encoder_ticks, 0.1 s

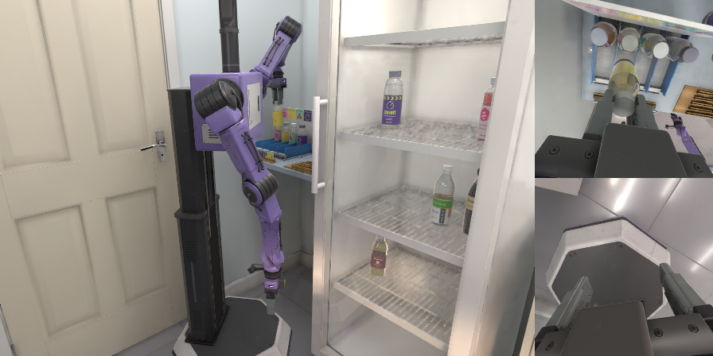R joints 28 -4 38 35 48 28 -93, 199 -90 469, 0 0 -100, 0 -100 0, 94. L joints 149 11 -95 110 58 -79 -39, 117 633 1175, 0 0 -100, 77 -64 0, 29. Torso joints 840. Base. Camera 395 -1203 1341, -18 94 -30, 98 18 -2
2366,2008,2477,2448,2596,2362,993,94,3738,2172,972,3298,2708,1152,1607,29,840,0,0,2048

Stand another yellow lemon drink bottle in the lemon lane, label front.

2362,2006,2479,2439,2603,2358,985,94,3719,2209,1010,3331,2721,1238,1551,0,841,0,0,2048
